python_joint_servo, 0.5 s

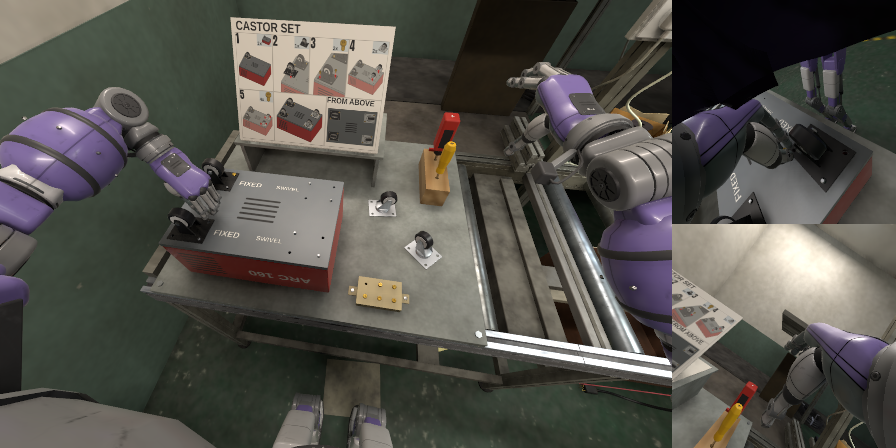R joints 27 43 -9 120 23 -43 26, 549 -239 373, 70 12 -71, 70 13 71, 96, tips 15 -12 123, 21 106 124, 4 106 125, -13 107 122. L joints 50 56 -35 72 98 -101 -104, 390 360 182, -1 0 -100, 36 93 0, 2, tips 16 -39 124, 21 -56 125, 4 -56 126, -12 -51 122. Torso joints 527. Base. Head 9 55. Camera 90 11 632, 57 9 -82, 15 -99 0
right.servo_j([0.471, 0.746, -0.158, 2.087, 0.397, -0.749, 0.446])
right.gripper.move(0.096)
right.move_thumb(0.015, -0.012, 0.123)
right.move_index(0.021, 0.106, 0.124)
right.move_middle(0.004, 0.106, 0.125)
right.move_ring(-0.013, 0.107, 0.122)
left.servo_j([0.866, 0.971, -0.615, 1.252, 1.712, -1.770, -1.820])
left.gripper.move(0.002)
left.move_thumb(0.016, -0.039, 0.124)
left.move_index(0.021, -0.056, 0.125)
left.move_middle(0.004, -0.056, 0.126)
left.move_ring(-0.012, -0.051, 0.122)
torso.move(0.527)
base.move(0.000, 0.000, 0.000)
head.move(0.153, 0.959)

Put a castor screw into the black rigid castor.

left.servo_j([0.832, 0.985, -0.607, 1.293, 1.722, -1.749, -1.805])
left.gripper.move(0.000)
left.move_thumb(0.015, -0.043, 0.124)
left.move_index(0.021, -0.054, 0.124)
left.move_middle(0.004, -0.053, 0.125)
